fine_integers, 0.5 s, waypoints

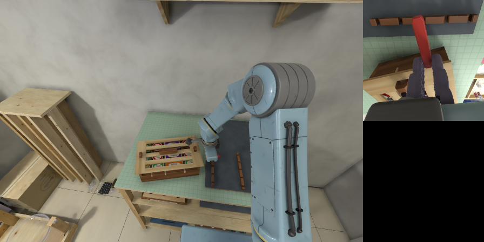R 473 126 119, 1 -8 -100, -98 -18 1, 11. Camera 22 196 739, 73 10 -68, 13 -99 0
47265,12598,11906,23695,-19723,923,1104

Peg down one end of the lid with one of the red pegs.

47516,25815,13880,24532,-18743,900,839
